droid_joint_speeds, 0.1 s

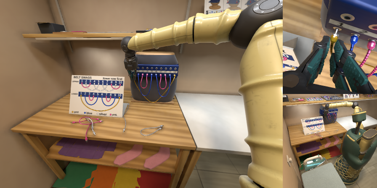R joints 140 20 52 88 -65 -70 68, 838 -63 1066, 40 -10 -91, -25 -97 0, 12. Torso joints 414. Head -9 28. Camera 140 -15 1290, 87 -14 -47, -16 -99 0

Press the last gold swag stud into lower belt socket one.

[-0.01, 0.00, 0.00, -0.03, 0.01, -0.01, -0.03, 0.92, 0.000, 0.00, 0.00]
